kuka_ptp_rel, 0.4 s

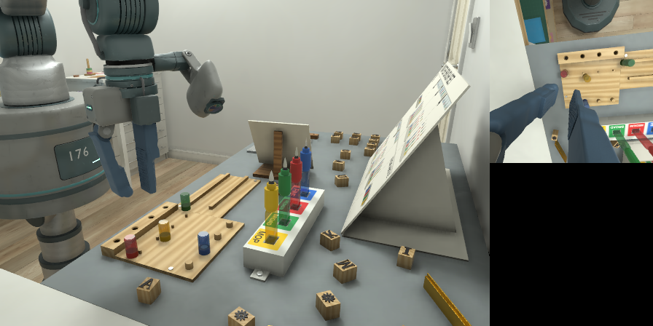R joints 23 42 97 0 40 -1, 566 -232 128, 1 -1 -100, 38 92 0, 24. Torso joints 250. Base. Camera 915 -613 336, -40 85 -34, 91 42 -2

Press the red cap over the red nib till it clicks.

PTP_REL {A1 1.35, A2 3.63, A3 2.69, A4 0.10, A5 -6.03, A6 -18.73}
